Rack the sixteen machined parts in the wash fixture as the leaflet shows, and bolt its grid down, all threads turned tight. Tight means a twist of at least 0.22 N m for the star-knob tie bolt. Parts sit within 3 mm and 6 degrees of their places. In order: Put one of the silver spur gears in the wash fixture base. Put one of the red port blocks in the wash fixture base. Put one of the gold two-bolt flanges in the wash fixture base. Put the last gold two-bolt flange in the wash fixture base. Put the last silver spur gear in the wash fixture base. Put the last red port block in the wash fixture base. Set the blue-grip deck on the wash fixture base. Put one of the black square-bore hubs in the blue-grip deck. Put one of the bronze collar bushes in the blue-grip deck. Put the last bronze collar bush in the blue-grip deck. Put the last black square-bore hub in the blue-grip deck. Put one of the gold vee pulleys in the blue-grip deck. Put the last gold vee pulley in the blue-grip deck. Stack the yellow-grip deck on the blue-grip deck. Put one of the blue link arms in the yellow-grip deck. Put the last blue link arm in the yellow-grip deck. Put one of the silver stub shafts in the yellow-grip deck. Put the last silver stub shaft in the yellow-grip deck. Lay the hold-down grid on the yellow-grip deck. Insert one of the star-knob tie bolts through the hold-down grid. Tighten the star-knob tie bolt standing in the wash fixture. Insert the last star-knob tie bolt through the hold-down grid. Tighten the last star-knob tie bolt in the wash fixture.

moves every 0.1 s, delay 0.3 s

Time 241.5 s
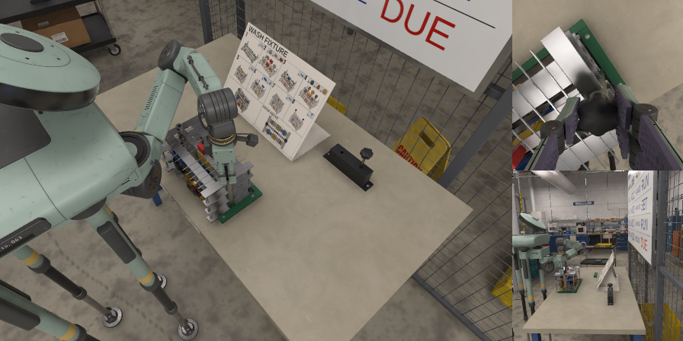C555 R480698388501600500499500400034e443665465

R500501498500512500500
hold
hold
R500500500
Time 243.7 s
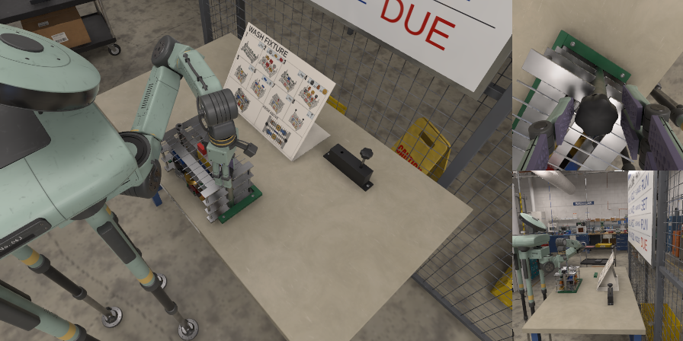C555 R480698388500600500479501402048e439661465

R500500500500444500500e500500500
R499500500500443500500e498499500
R500500500500442500500e499499500
R500500500500443500500e503503501
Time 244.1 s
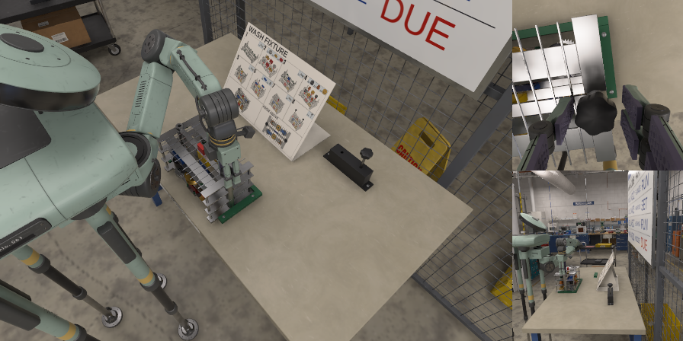C555 R480698388500600500561500420048e434655463

R500500500500443500500e501501500
R500500500500443500500e500500500
R500500499500443500500e503503501
R500500499500443500500e501500500
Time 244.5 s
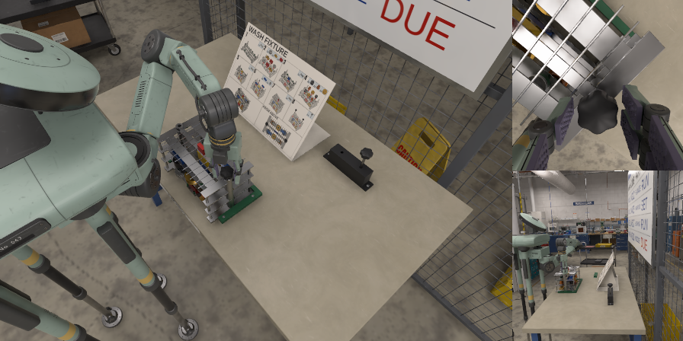C555 R480698388500600500600500496048e434656463

R500500500500443500500e500500500
R500500500500443500500e498498500
R500500500500442500500e499499500
R500500500500442500500e502502501
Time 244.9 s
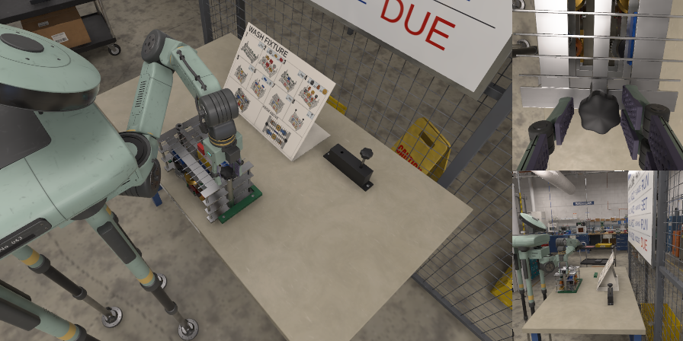C555 R480698388500600500568500573048e434656463

R500500500500443500500e500501501
R500500500500444500500e499500500
R500500500500443500500e501502501
R501500500500443500500e500500500
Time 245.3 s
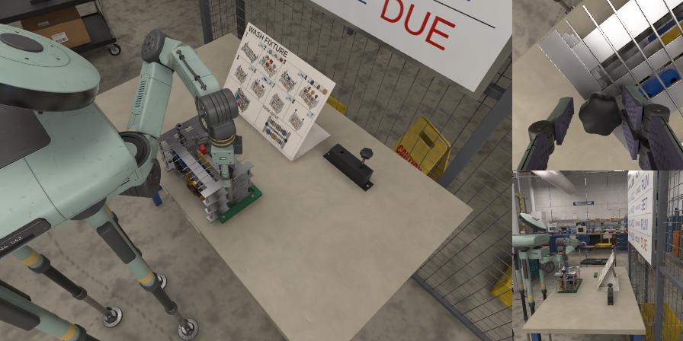C555 R480698388500600500486500599048e434655463

R501500500500443500500e500500501
R500500500500449500500e492492498
R500500500500469500500
R500500500500489500500
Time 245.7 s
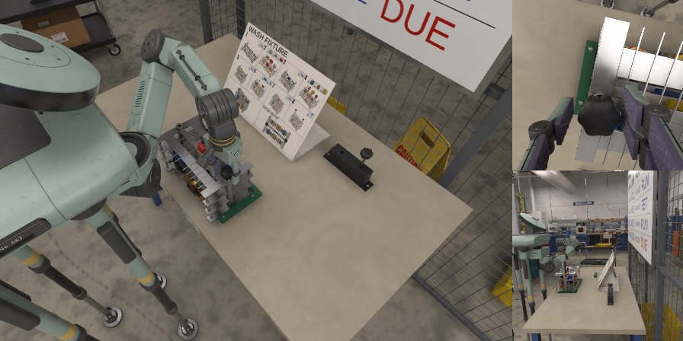C555 R480698388500600500416500554048e434655463

R500500500
hold
R500500500500501500477
hold
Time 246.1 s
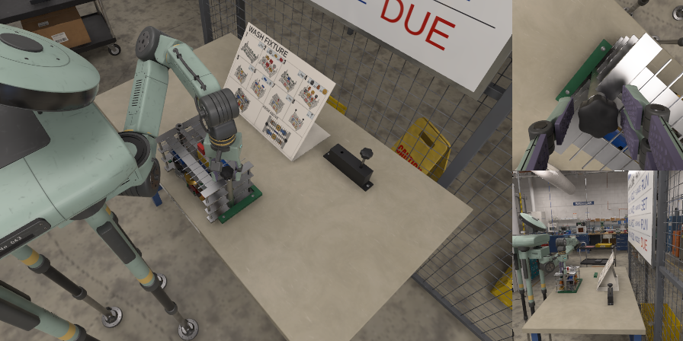C555 R480698388500600500402500518048e431652462

R500500500
hold
hold
hold
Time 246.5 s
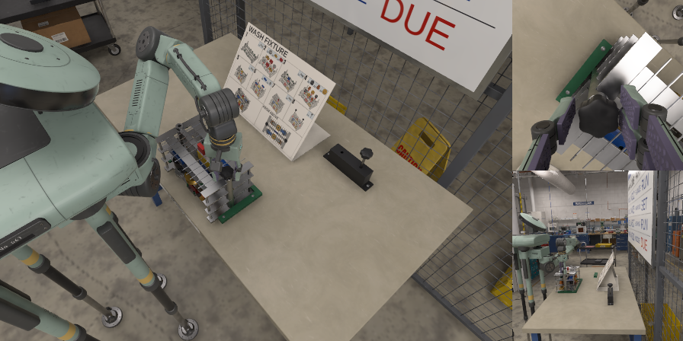C555 R480698388500600500402500519041e431652462

hold
hold
R500500500500505499500
R500500500500526499500
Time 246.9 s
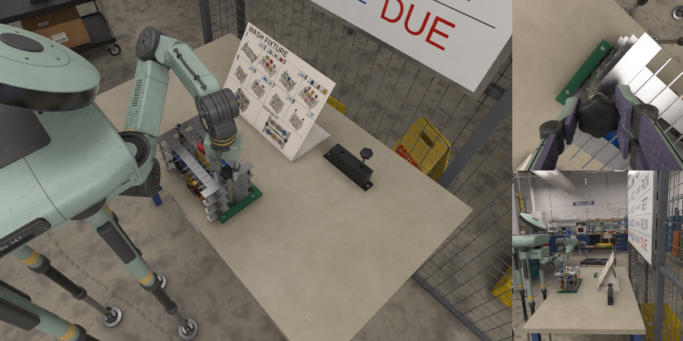C555 R480698388500600500402500519034e431652462

R500500500500548500500
R500500500499557500500e534536507
R501500500499558500500e518521504
R501500499500557500500e507508502
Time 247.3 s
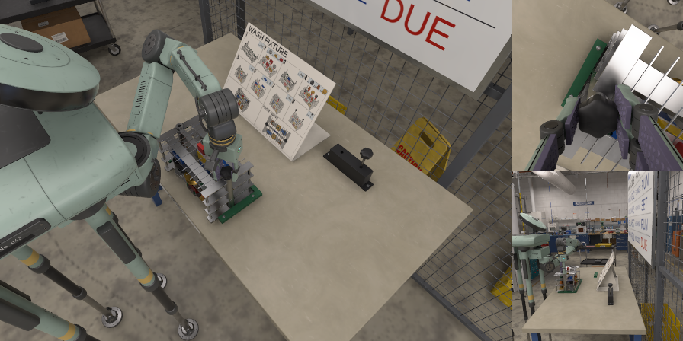C555 R480698388500600500410500544034e434656463

R502500499500557499500e503502500
R502500499499559499500e497498500
R502500499499558500500e499499500
R502500498499558500500e500499500
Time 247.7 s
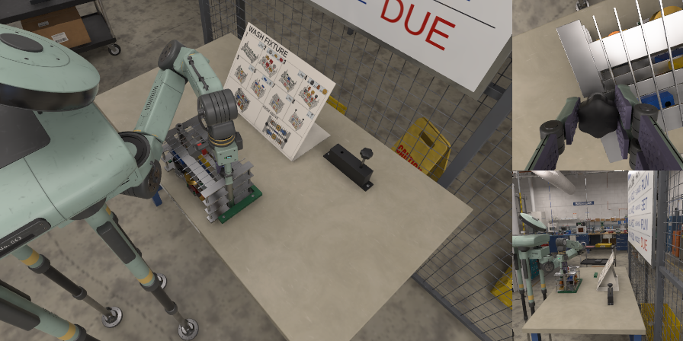C555 R479698388499600500476500597034e443665465

R502500498499558499500e502502500
R502500497499559499500e501501500
R502500497499557500500e498498500
R501500497499558500500e500500500
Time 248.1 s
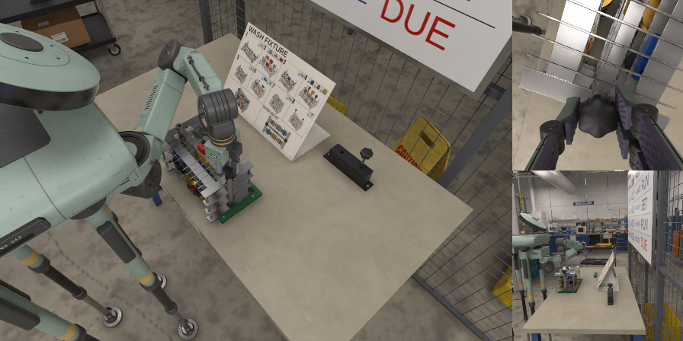C555 R480698389499600501560500580034e443665466

R501500496499557500500e501500500
R501500496499558500500e503501500
R500500496499559500500e501500500
R500500496499559500500e498498500
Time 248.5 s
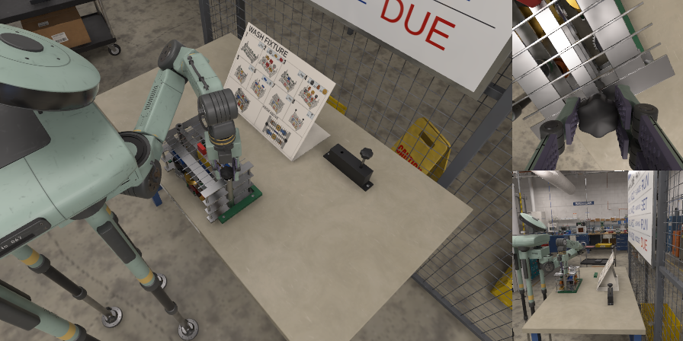C555 R480698389500600501600500506034e443665466

R500500496499557500500e500500500
R499500497499559501500e501501500
R499500497499559501500e502502500
R499500497499558501500e501500500
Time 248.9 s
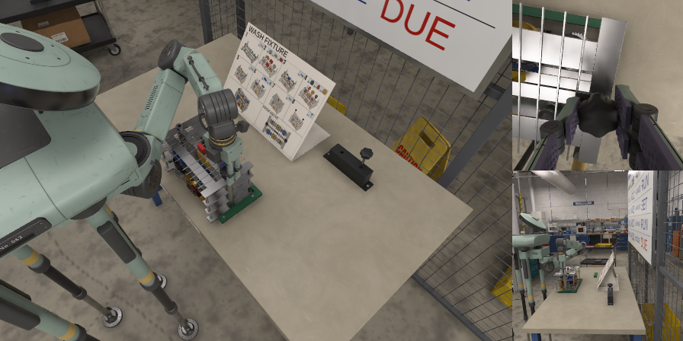C555 R480698389500600501568500427033e443665465

R499500497500557500500e499498500
R499500497500557500500e501500500
R499500498500553501500e510510501
R499500498500532500500
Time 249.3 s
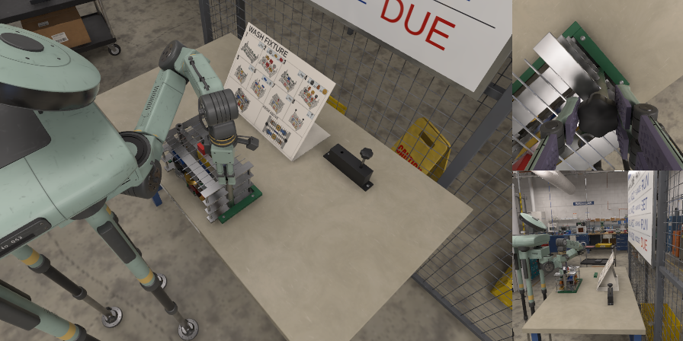C555 R480698388500600500487500401033e443666466

R499500498500511500500
hold
hold
R500500500
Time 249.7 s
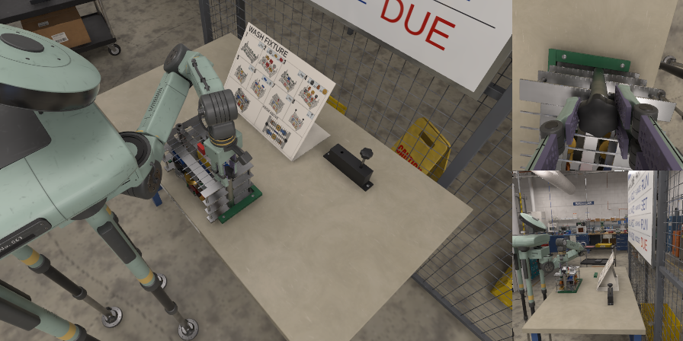C555 R480698388500600500433501426033e446669466

hold
hold
hold
R500500499500500500514
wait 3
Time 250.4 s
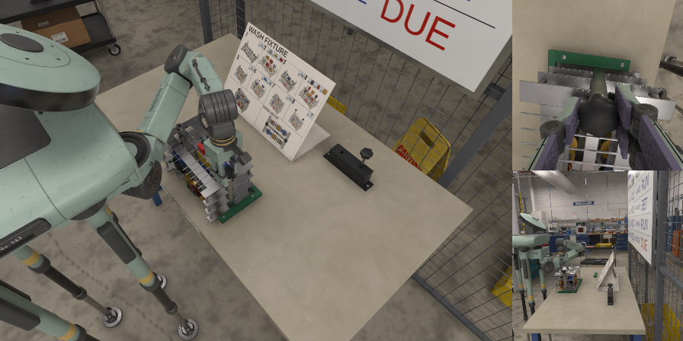C555 R480698388500600500432500427033e447669466

hold
hold
R500500500500497500500
R499500500500478500500e485485499
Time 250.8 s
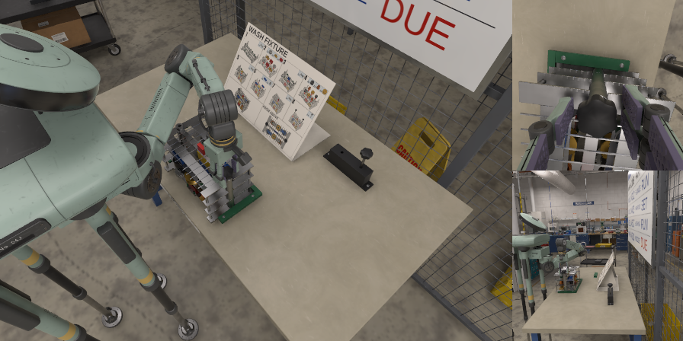C555 R480698388500600500432500427048e447669466

R499500499500456500500e471469497
R499499499500445500500e463461493
R499499500499442500500e472473494
R500500500499442500500e490492498
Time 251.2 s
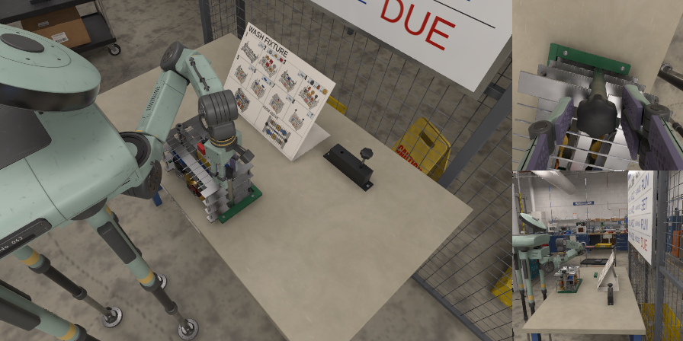C555 R480699388500600500451500413048e444667466

R501500500500444500500e500499500
R501500500500443500500e501501500
R500500500500443500500e499500500
R499500500500443500500e499499500
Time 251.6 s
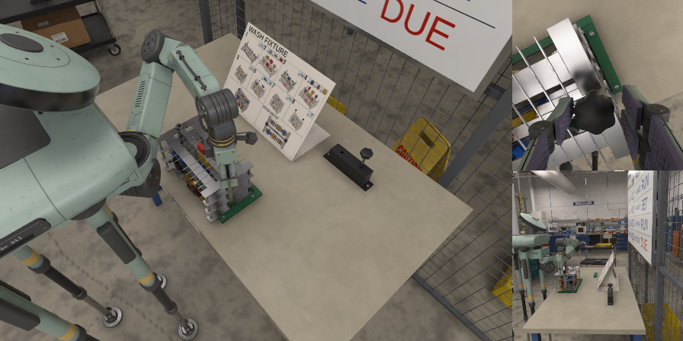C555 R480698388500600500535500406048e434655463

R500500500500443500500e502502501
R500500500500444500500e501501501
R500500500500444500500e500500500
R500500500500444500500e502503501
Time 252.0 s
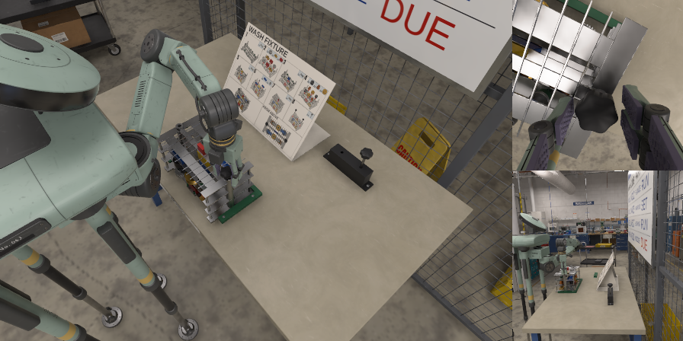C555 R480698388500600500595500468048e434655463

R500500500500443500500e500501500
R500500500500443500500e500500500
R500500500500444500500e499498499
R500500500500444500500e500499500
